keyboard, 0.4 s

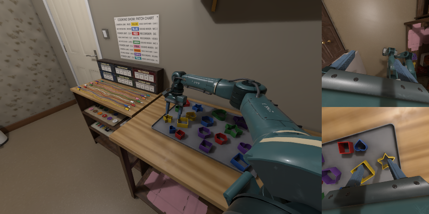R 70 404 544, -11 98 -16, -81 1 58, 67. L -529 178 -62, 0 100 0, 85 0 53, 110. Base. Head -32 33. Camera 474, 0 55 84, 100 0 0

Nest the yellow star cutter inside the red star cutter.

R> a31 f7 w17 k1 j1
